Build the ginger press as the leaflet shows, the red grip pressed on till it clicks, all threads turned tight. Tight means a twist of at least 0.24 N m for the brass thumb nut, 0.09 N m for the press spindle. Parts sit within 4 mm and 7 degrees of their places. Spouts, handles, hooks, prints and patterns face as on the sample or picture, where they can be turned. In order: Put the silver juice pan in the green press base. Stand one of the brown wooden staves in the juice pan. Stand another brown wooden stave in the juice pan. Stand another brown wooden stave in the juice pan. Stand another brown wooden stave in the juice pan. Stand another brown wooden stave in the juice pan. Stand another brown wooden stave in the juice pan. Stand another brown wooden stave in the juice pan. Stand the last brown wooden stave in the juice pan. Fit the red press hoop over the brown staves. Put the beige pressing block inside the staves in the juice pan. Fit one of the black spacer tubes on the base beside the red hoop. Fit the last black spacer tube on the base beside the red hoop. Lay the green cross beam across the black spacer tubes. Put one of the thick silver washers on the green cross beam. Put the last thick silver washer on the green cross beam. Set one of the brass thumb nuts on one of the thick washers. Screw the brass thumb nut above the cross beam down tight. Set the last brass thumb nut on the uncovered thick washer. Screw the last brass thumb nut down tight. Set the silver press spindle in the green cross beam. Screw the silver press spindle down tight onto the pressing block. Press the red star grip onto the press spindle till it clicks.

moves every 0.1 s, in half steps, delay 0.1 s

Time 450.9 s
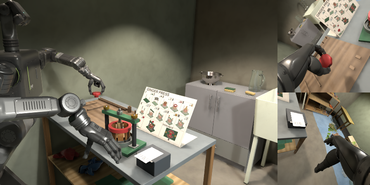C517 R471613425500600500600500496096t515488623i521606624m504606625r487607622l472604602e386552377 L433607608500600500403500475053t516488624i524421625m506420625r490457556l478458551e346551649

L570478381e673486472
L571478380e672482454
L569480378e665484434
L568478380e652482419
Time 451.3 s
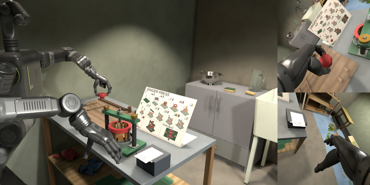C517 R471613425500600500600500496096t515488623i521606624m504606625r487607622l472604602e386552377 L447602584500600500403499475053t516488624i524421625m506420625r490457556l478458551e381549645

L568480380e637484412
L567478381
L567478381
L567478381
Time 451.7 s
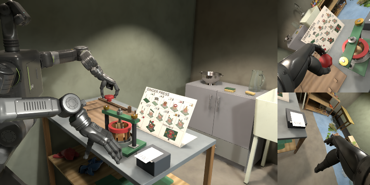C517 R471613425500600500600500496096t515488623i521606624m504606625r487607622l472604602e386552377 L462598560499600500403499475053t516488624i524421625m506420625r490457556l478458551e409545628

L564482387e580490391
L556488401e561488398
L541496428
L522504460
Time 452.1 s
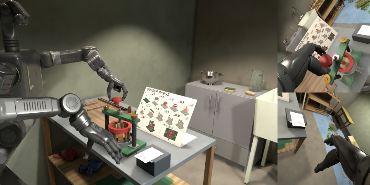C517 R471613425500600500600500496096t515488623i521606624m504606625r487607622l472604602e386551377 L475595537499600500403499475053t516488624i524421625m506420625r490457556l478458551e425543607

L507506484
L500502497
hold
hold
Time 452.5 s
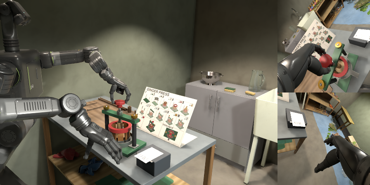C517 R471613425500600500600500496096t515488623i521606624m504606625r487607622l472604602e386552377 L478596531499600499403499475053t516488624i524421625m506420625r490457556l478458551e428544601

hold
hold
hold
L496498504
L494498506
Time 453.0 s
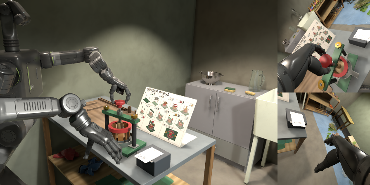C517 R471613425500600500600500496096t515488623i521606624m504606625r487607622l472604602e386552377 L478596531500600499403499475053t516488624i524421625m506420625r490457556l478458551e428544601

hold
hold
hold
L499500501503500500500
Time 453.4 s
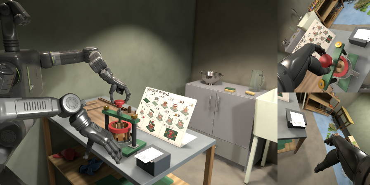C517 R471613425500600500600500496096t515488623i521606624m504606625r487607622l472604602e386552377 L477596532500600499403500475053t516488624i524421625m506420625r490457556l478458551e428544602

L500502500504500501500
L500506500504500501500
L500508500504500501500
L499512501
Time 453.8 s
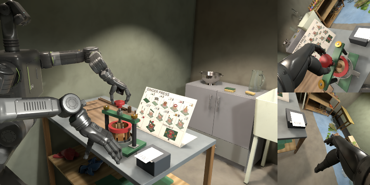C517 R471613425500600500600500496096t515488623i521606624m504606625r487607622l472604602e386552377 L478597531499600502403499475053t516488624i524421625m506420625r490457556l478458551e429544600

L499512501501500501500
L499510501
L499506501
hold
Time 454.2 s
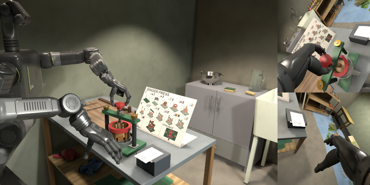C517 R471613425500600500600500496096t515488623i521606624m504606625r487607622l472604602e386552377 L478600531498600503403499475053t516488624i524421625m506420625r490457556l478458551e429545599

hold
hold
L497502503t502465492i498516498m500519495
L497506503t503458488i498520496m500522493
L499512501t503457487i498521496m499523493
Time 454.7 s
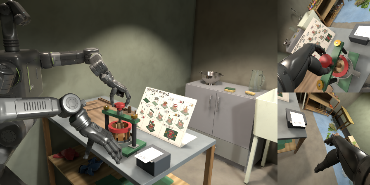C517 R471613425500600500600500496096t515488623i521606624m504606625r487607622l472604602e386552377 L478600532498600503403499475052t516488624i524421625m506420625r490457556l478458551e429546599

L499514501t503456487
L497518500m499523493
L497522503
L497526503
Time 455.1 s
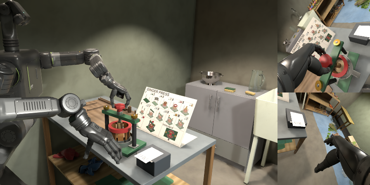C517 R471613425500600500600500496096t515488623i521606624m504606625r487607622l472604602e386552377 L478602531499600503403500475052t515488624i524421625m505420625r490457556l478458551e429547599

L497528503
L497528503
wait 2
L497522503
L497516503
L497508503
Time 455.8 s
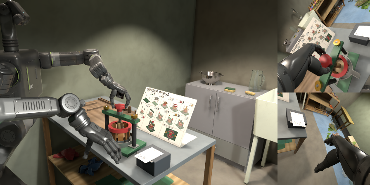C517 R471613425500600500600500496096t515488623i521606624m504606625r487607622l472604602e386552377 L478602531500600503403500475052t515488624i524422625m506421625r490457556l478458551e429548599

L497500503
L497496503
L497492503
hold
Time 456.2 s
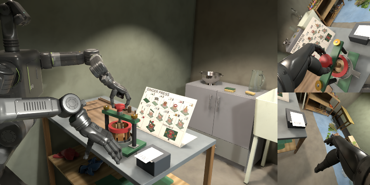C517 R471613425500600500600500496096t515488623i521606624m504606625r487607622l472604602e386552377 L478602531498600503403499475052t515488625i524422625m506421625r490457556l478458551e429547599

hold
L497492503t502466492i498516497m500517496
L499490501t500488499i499505499m500506499
Lt500501500i500499500m500499500
L499488501t500501500i500499500m500499500
L497478500t500501500i500498500m500498500e501480496
L496466502t500501500i500498500m500498500
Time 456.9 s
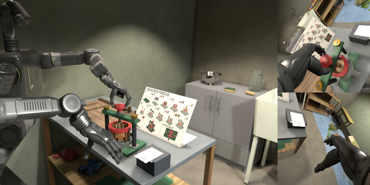C517 R471613425500600500600500496096t515488623i521606624m504606625r487607622l472604602e386552377 L478600531498600503403499475056t516490625i524420625m506419625r490457556l478458551e429546599

L490444504t500506500i500495500m500495500r500501501l500501501
L479424508t500508499i500490500m500490500r500501502
L449426518t499506500i500493500m500492500r500502506l501502505
L420440526t499502500m500497500r500501504l500501504
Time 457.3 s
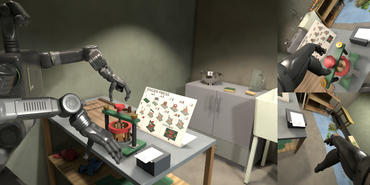C517 R471613425500600500600500496096t515488623i521606624m504606625r487607622l472604602e386552377 L477591532498600503403499475065t516495625i524415625m506414625r490458557l478459551e428541600

L397452532r500503505l501501506e474470542
L395462532r500502503e474472539
L414474526t500499500r500501503l501501503e479474525
L442486517r500500502l500500502e483474517
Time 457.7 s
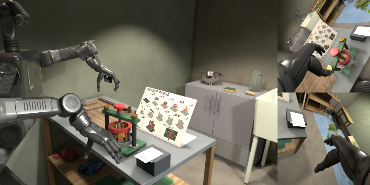C517 R471613425500600500600500496096t515488623i521606624m504606625r487607622l472604602e386552377 L459580537499600503403500475071t515497625i524411625m506411625r490461563l479460558e423534608

L472492509
Lr500499502l500500501
L497500503
hold
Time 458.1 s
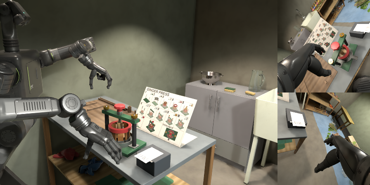C517 R471613425500600500600500496096t515488623i521606624m504606625r487607622l472604602e386552377 L451579539498600503403499475071t515496625i524411625m506411625r490460565l479461560e421531611

hold
hold
L499498501
hold
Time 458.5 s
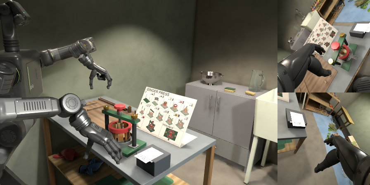C517 R471613425500600500600500496096t515488623i521606624m504606625r487607622l472604602e386552377 L451579539498600503403499475071t515496625i524411625m506411625r490460566l479461560e421531611

hold
hold
hold
hold
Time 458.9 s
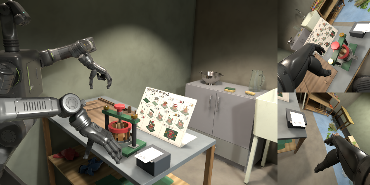C517 R471613425500600500600500496096t515488623i521606624m504606625r487607622l472604602e386552377 L451579539498600503403499475071t515496625i524411625m506411625r490460566l479461560e421531611

done
